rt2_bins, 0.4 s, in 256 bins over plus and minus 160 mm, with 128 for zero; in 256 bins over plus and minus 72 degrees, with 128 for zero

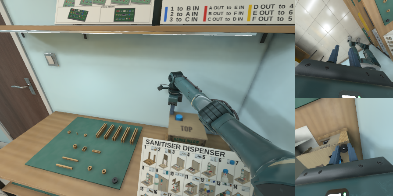R 614 -420 231, 0 0 -100, 77 -64 0, 24. L 308 350 430, 0 0 -100, 0 -100 0, 31. Base. Head -24 30. Camera 112 -37 675, 79 -35 -50, -41 -91 0

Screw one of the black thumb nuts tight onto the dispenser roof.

0 128 128 129 129 128 60 255 128 128 128 128 128 128 184 128 128 128 128 128
